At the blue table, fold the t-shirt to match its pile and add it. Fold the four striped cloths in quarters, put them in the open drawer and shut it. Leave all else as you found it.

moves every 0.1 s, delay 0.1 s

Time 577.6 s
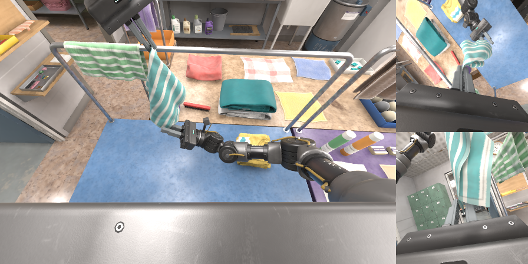C558 R468609327411454505499514599012e585612301 L472548345530594519420535452002e398480297 E500558

R500500499500500500497
R500500500500500500497
hold
R500500500500500500497
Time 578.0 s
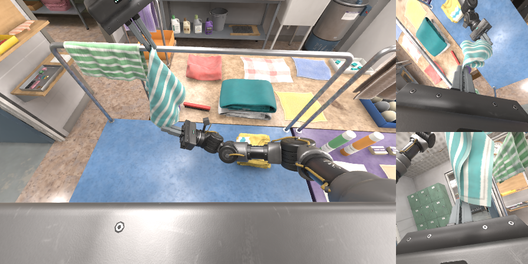C558 R468609327411454505499514599002e585612301 L472548345530594519420535452002e398480297 E500558

hold
hold
R500499500500500500505
hold
hold
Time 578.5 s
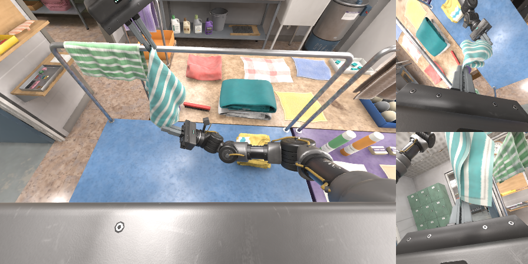C558 R468609327411454505499514599002e585612301 L472548345530594519420535452002e398480297 E500558

hold
R503498500501500495500 L498502499499498500500
R505497500501500490500 L496504499497496500500
R507495500501500487500 L495506499497495500500
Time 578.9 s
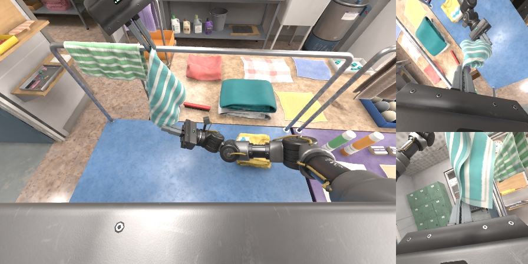C558 R468609327409458505500513599002e586611302 L472548345530594518420535451002e398481297 E500558

R507495499501500486500 L495507499497494500500
R507495500501500486500 L495507498497494499500
R507494500501501487500 L494508498497494499500
R508493500501501487500e518471514 L494508498497495500500
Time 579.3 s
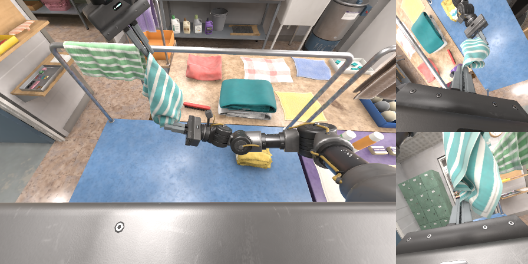C558 R471607327403476505502512599002e595601308 L469551344529594516425533443002e396482297 E500558

R508493500501500487500e517468514 L493509498497495500500
R509492501501500487500 L494510498497494500500
R510493500501500487500 L493510498497494500500
R510492500501500487500 L493511497497494500500
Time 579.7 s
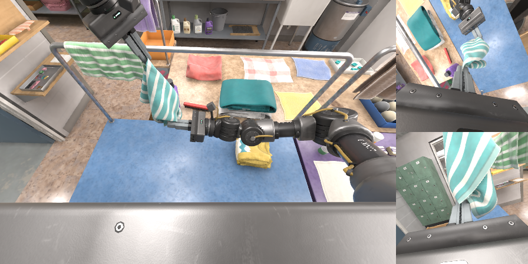C558 R475604327400494506505510599002e603589313 L467555344528595515430531435002e394484298 E500558

R510491501501500487500 L494511497497494500500
R509490501501500486500 L494512497497494500500
R510490501501500486500 L494512497497494500500e496504501
R510490500500500487500 L495513497497495500500e497504501
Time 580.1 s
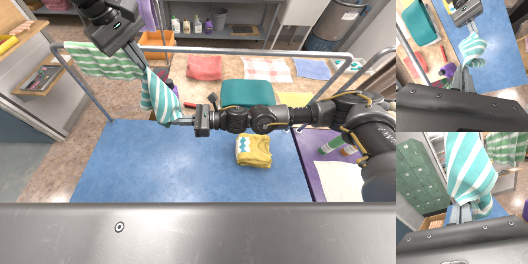C558 R479600328401513506507508599002e608576317 L464560342527595513436528429002e392487299 E500558

R511490500500500487500 L497513497497495500500
R511489501501500487500 L498513497497494499500
R510489501501500487500e502459507 L498513497497494499500
R510489501501500487500e497455507 L497514496497494500500
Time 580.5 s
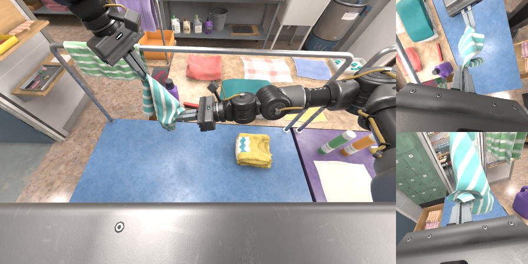C558 R483596328405531507509505599002e610561320 L463565341527596511442525422002e391489300 E500558

R510489501501500486500e496455506 L497515496497494500500e500503502
R510488501501500486500e495457504 L498515496497494500500e498508504
R510488501501500487500e494458502 L499514496497495500500e497510506
R510488501501501487500 L498515496497495500500e497510506
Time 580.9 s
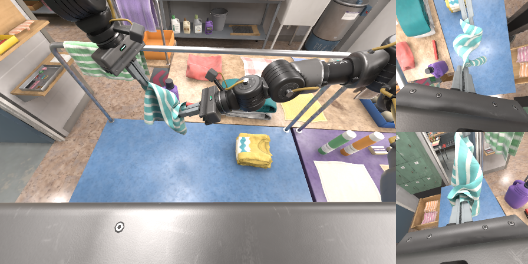C558 R487591328413548507510502599002e609543322 L462571340526596509449522417002e391491302 E500558

R510488502500501487500 L498515497497494500500e498507505
R510488502500500486500 L498515497497494500500
R510488502501500486500 L498515496498494500500
R510488501501500487500 L499515496498494499500
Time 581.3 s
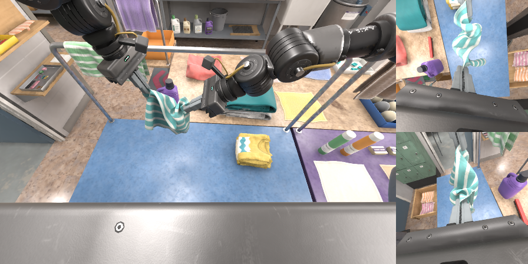C558 R492586329423564508511500599002e606526322 L461578339525596507456518412002e390495304 E500558

R509488501501500487500 L499515496497494499500
R509488502501501487500 L499514496497495500500
R509488502501501487500 L499514496497495500500
R509488502501500487500 L499514496497494500500
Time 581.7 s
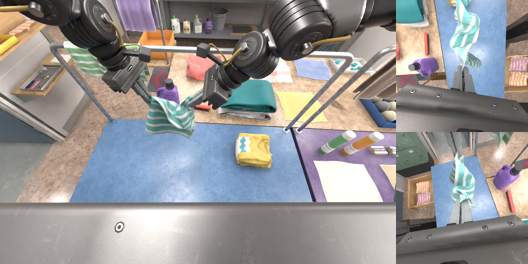C558 R496582330436576510511496599002e600512320 L461584337525597505463515408002e389499307 E500558

R508488502501500486500 L499514496497494500500
R508489502501500486500 L499514497497494500500
R507489502501501487500 L499513497497494499500
R507490501501501487500 L499513497497494499500
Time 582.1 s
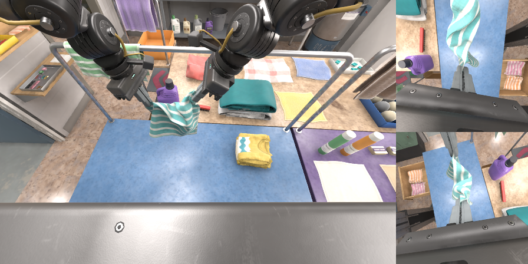C558 R499577331452587511510493599002e593499317 L461590336525597503471511405002e389503309 E500558

R507490502501500487500e476473489 L499512497497494500500
R507490502501500487500 L499512497497494500500
R506490502501500487500 L500511497497495500500
R506492501501500487500 L500510497497495500500e501505503
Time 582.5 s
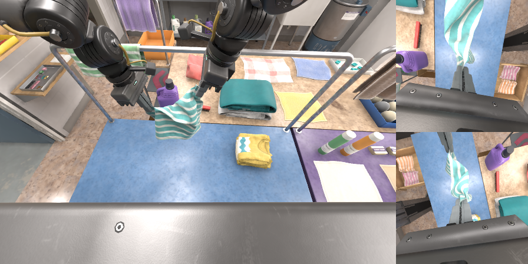C558 R502573332469594512509490599002e584489313 L460595334526597501479507402002e388507311 E500558

R505492501501500487500 L500510498497494500500e500503502
R505492501501501487500 L500509498497494500500
R504492501500501486500 L500509498497494500500
R504493501501501486500 L500508498498494500500
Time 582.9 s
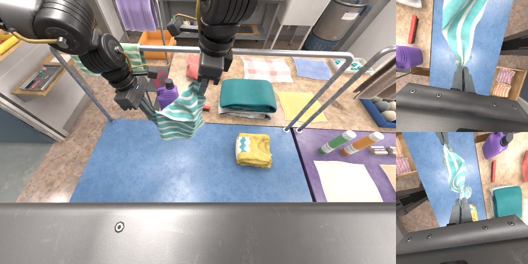C558 R504569332487598514508487599002e573481308 L460599334526597499487502401002e389508312 E500558

R503494501501500487500 L500507498498495499500
L500504498498497499500
R501499500500500497500
hold
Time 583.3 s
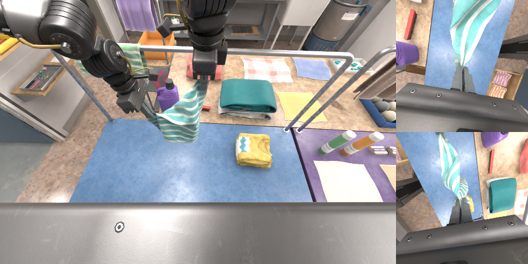C558 R505567332501599514506486599002e563477305 L460601333527596498493500400002e389511313 E500558

hold
hold
hold
hold
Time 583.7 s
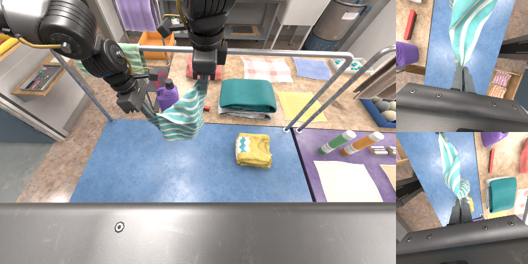C558 R505568332501599514506486599002e561477305 L460601333526596498493500400002e388511313 E500558

R498500500 L498500499
hold
hold
hold
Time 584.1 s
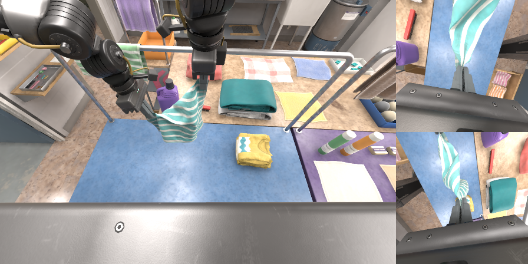C558 R505568333501599514506486599002e562477305 L460601333527596498493500400002e388511312 E500558

L501499500500500500528
hold
L500500500
hold
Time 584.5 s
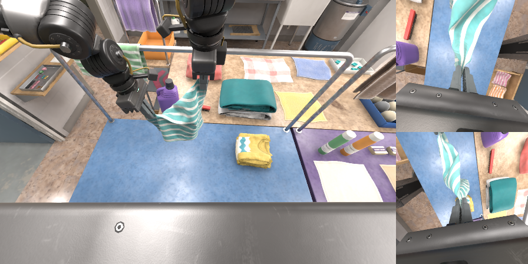C558 R505568333501599514506486599002e561477305 L460601333526596498493500400014e388511312 E500558

hold
hold
hold
hold
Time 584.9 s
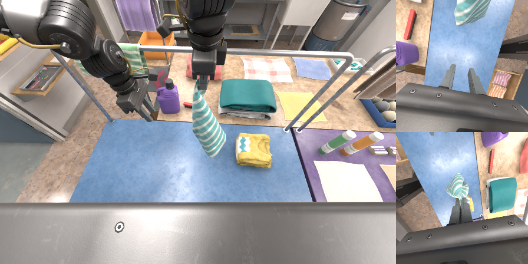C558 R505568333501599514506486599002e561477305 L460601333526596498493500400030e388511312 E500558

L499499500500500500510
L497498500
L494497500
L491496500
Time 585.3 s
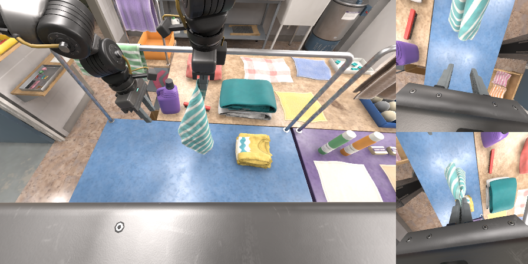C558 R505568333501599514506486599002e561477305 L459601333527596498493500400040e388511312 E500558

L489496500
L488496500500500497500
L489497500500500493500
L492498500499500490500
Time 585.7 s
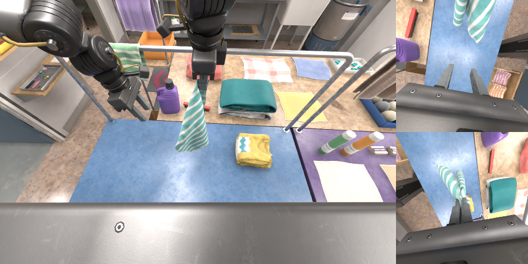C558 R505568333501599514506486599002e561477305 L455599333529596498493500400040e383511309 E500558

L494499500499500488500
L497501500499499486500
L500503500499499486500
L501506499499500486500
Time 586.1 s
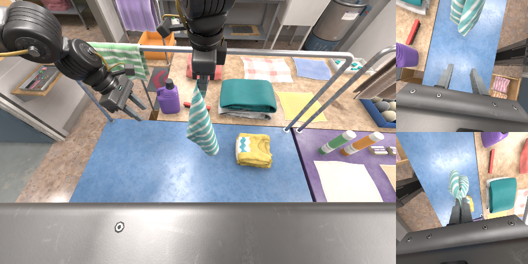C558 R505568333501599514506486599002e562477305 L453599333546589497494500400040e372518303 E500558

L501507499500500486500
L500510499499500486500e483522487
L500512500499500486500
L501515500499500486500
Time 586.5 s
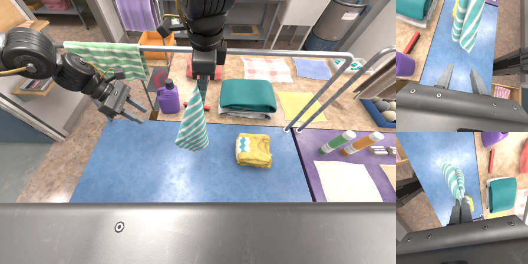C558 R505568333501599514506486599002e562477305 L453603333562578496493500400040e364527297 E500558

L502516499499500486500
L502517499499499486500
L502518499499499486500
L503519499500500486500
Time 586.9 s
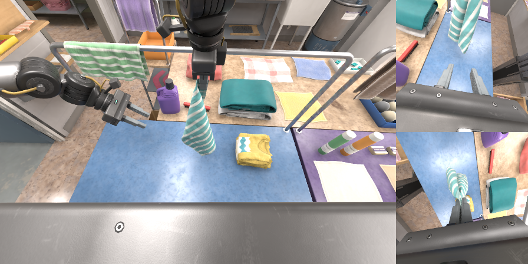C558 R505568332501599514506486599002e562477305 L454610333576564495494499400040e359538293 E500558

L503519499500500486500
L503518499499500486500
L502516499499499486500
L502514499499499486500
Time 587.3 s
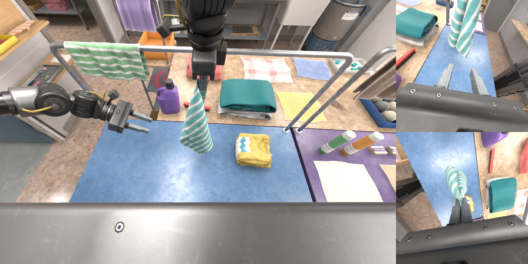C558 R505568333501599514506486599002e562477305 L455617332588548494493500400040e358549292 E500558

L502512499499500487500
L502507500500500492500
L501503500
hold
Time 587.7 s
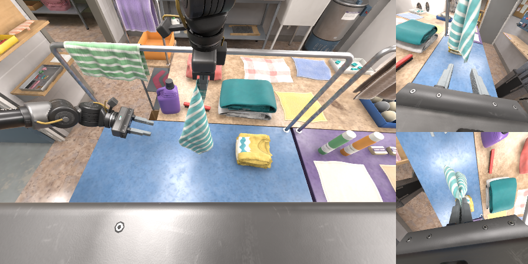C558 R505568333501599514506486599002e562477305 L455621332594534494494500400040e359558291 E500558

hold
hold
hold
hold
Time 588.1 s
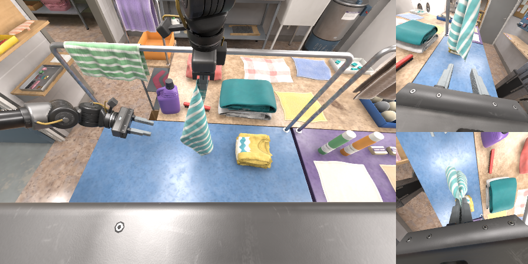C558 R505568333501599514506486599002e561477305 L455621332594535494494500400040e358558291 E500558

hold
hold
hold
hold
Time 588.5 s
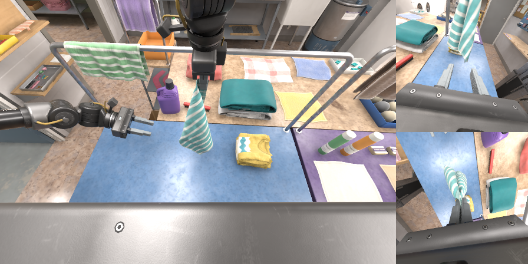C558 R505568333501599514506486599002e562477305 L455621332594535494494500400040e358558291 E500558

hold
hold
hold
hold
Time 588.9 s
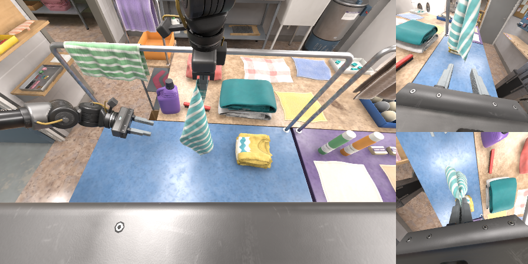C558 R505568333501599514506486599002e562477305 L455621332594535494494500400040e358558291 E500558

hold
hold
hold
hold
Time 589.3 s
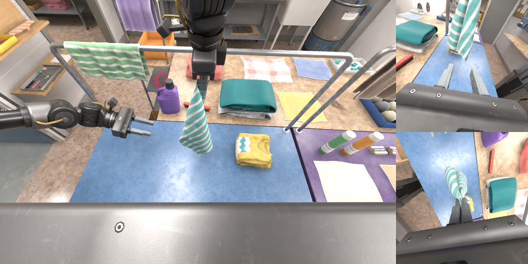C558 R505568333501599514506486599002e561477305 L455621332594535494494500400040e358558291 E500558

hold
hold
hold
hold
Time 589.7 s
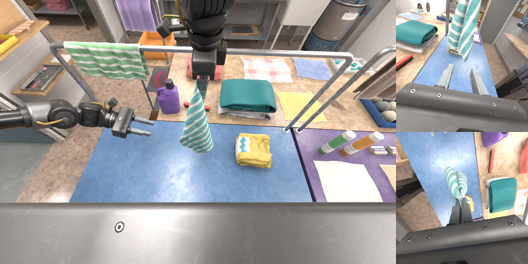C558 R505568333501599514506486599002e561477305 L455621332594535494494500400040e358558291 E500558

hold
hold
hold
hold
hold
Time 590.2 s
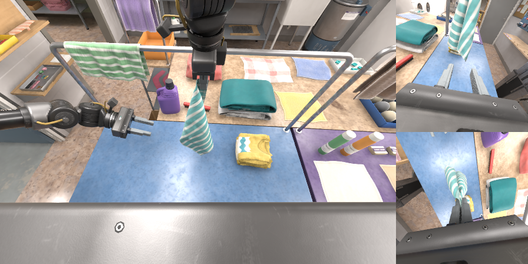C558 R505568333501599514506486599002e562477305 L455621332594535494494500400040e358558291 E500558

hold
hold
hold
hold
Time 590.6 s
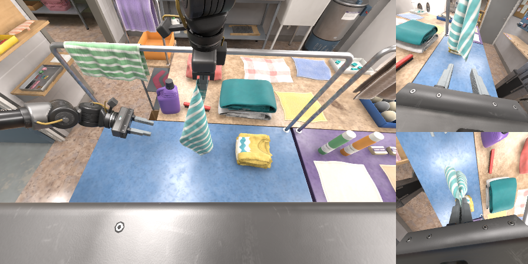C558 R505568333501599514506486599002e561477305 L455621332594535494494500400040e358558291 E500558

hold
R500499501504495498500 L500500499500498499500
R500499502507490496500 L501500499500496499500
R499499501509488495500 L501501498500496499500
R498498501510488495500 L500501499501496499500
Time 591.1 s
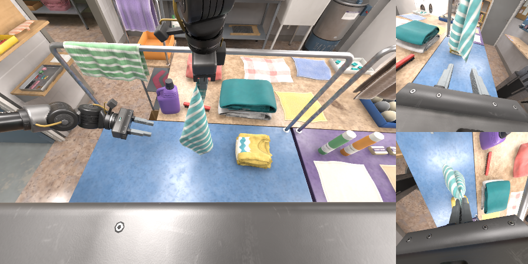C558 R505568333503598520497480598002e560476303 L456622332594534498497500400040e358559289 E500558

R499498502510488495500 L500501499501495499500
R499499504509488495500e490492489 L501500499501495499500e497501495
R499499504509488495500 L502501499500495499500
R499498504509487495500 L502501499500495499500
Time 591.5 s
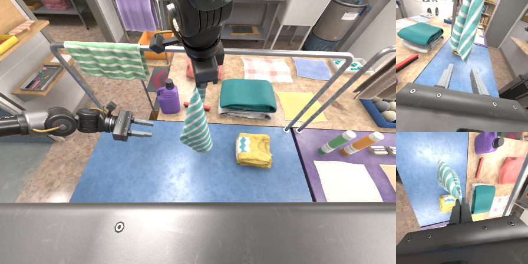C558 R504567334505594534479468592002e556473300 L456622332594533504504501400040e356559287 E500558

R499498504509487495500 L502501498500495498500
R499498504509488495500 L501501498501496498500
R498498504509488495500 L501502497500496499500
R498498505509488495500 L502502498500495499500
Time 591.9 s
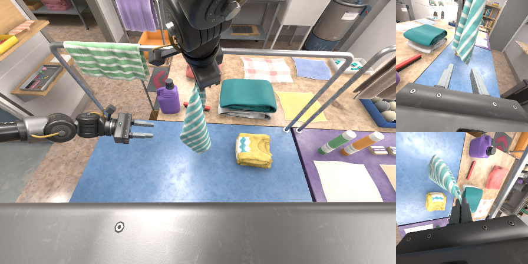C558 R504566336505588546460459582002e552471297 L456622331595530510510501401040e355561285 E500558

R498498505509488495500 L502502498500495499500
R499498505509488495500 L502502498501495499500
R499498505509488495500 L502502497501496499500
R498498505509488496500 L502502497500496499500
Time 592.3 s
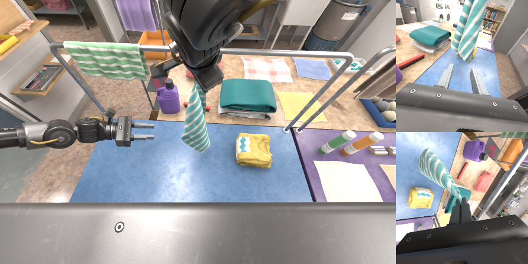C558 R503566338502582558444453568002e549470294 L457623330594529517517501402040e354563283 E500558

R498498506509487496500e494497495 L502502498500495499500
R498498506509488495500e494498495 L502502498500495499500
R498497505509488495500e495499497 L502502498501495499500
R497497505509488495500 L502502498501495499500
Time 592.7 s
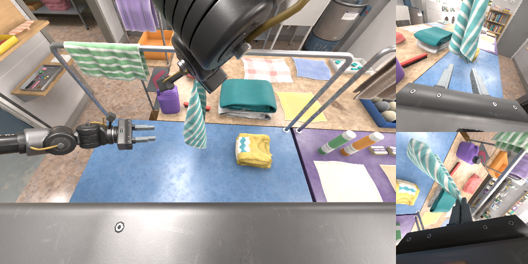C558 R502565340496574567430450551002e547469293 L458624329593528523524501403040e354564281 E500558

R498497506509487495500 L502502497500496499500
R498498506509488495500 L502502497500496499500
R498498506509488495500 L503502498500495499500
R498498506509488495500 L503502498501495498500
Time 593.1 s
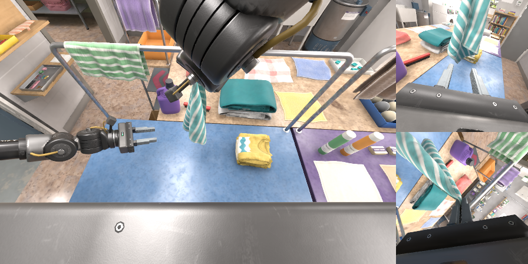C558 R501564343489565575419450532002e546470293 L458625328592526529530501405040e354566279 E500558

R498498506509488495500 L502502497500495499500
R498497506509488495500 L502502497500496499500
R498498506509487495500 L502502498500496499500
R498498506509487496500 L503502498501495499500
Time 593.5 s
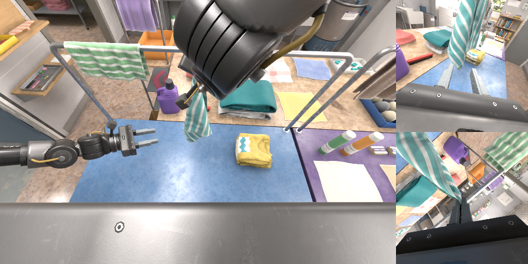C558 R500563345480557580412453511002e546471295 L459626327590525535536501407040e354569278 E500558

R498498506510488496500 L503502498501495499500
R498498506509488495500e507506508 L503502497500495499500
R498498505509488495500 L502502497500496499500
R498497505509488495500 L501502497501495499500
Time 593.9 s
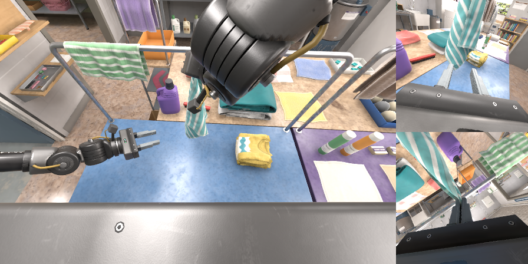C558 R499562348469548582409460489002e548474299 L460627326588523542542501409040e354571277 E500558

R499498505509488495500 L502502498501495499500
R499499505509487495500 L502501499500495498500
R499499505509487496500 L502501499500496498500
R499499505509487496500 L502502498500496499500
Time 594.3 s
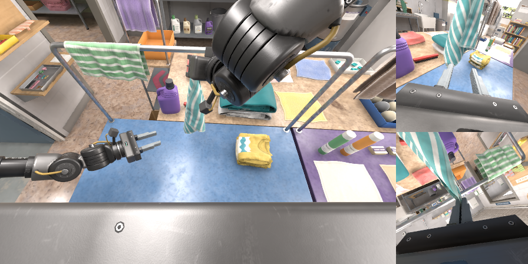C558 R498561350457540581410469468002e558478306 L461628326585521547548501412040e355574276 E500558

R498499504509487495500 L502502498500496499500
R498499503509488495500 L502501498501495499500
R498498503509488495500 L502501498501495499500
R499498502509487495500 L501501498500495499500
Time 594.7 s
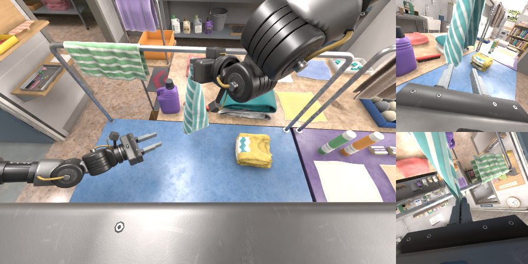C558 R497561352447533578416480450002e578492316 L462628325583519553554501416040e355577274 E500558

R500498502509487495500 L501501499500495499500
R500499502509487496500 L502501499500495499500e504507501
R499498502510487496500 L502501499501496499500
R498498502509487496500e534545497 L500501499501496499500
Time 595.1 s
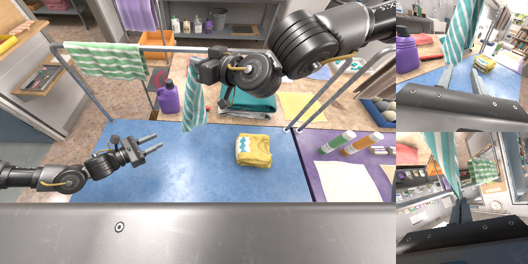C558 R497561353436528571424493435002e600515321 L462629324579518558560500420040e356581274 E500558

R498498500506491497500
hold
L499499499
hold
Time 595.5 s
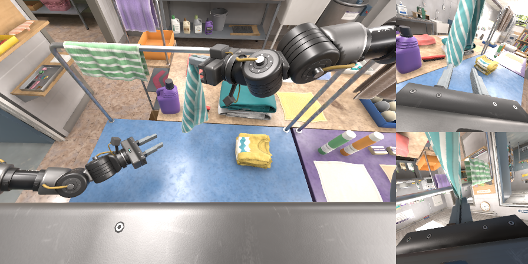C558 R497560353430526567431500428002e609527320 L462629324577517561562500421040e357582274 E500558

hold
hold
R501500500 L501500500
R501500500 L502500500
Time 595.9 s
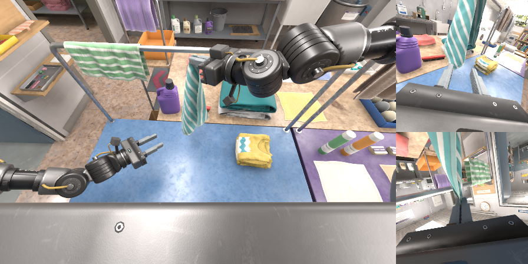C558 R497560353430526567431500428002e610527320 L462629324577517561562500421040e357582274 E500558

R501500500
hold
hold
hold
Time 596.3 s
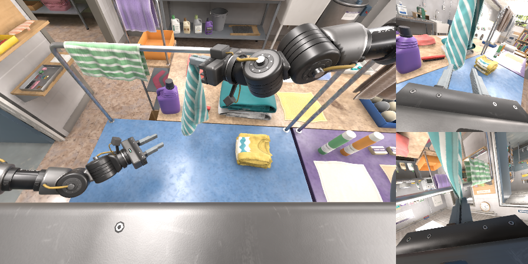C558 R497560353430526567431500428002e610527320 L462629324578517561562500421040e357583274 E500558

hold
hold
hold
hold
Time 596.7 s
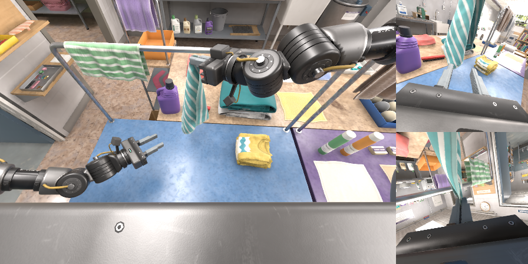C558 R497560353430526567431500428002e610527320 L462629324578517561562500421040e357583274 E500558

hold
hold
hold
hold
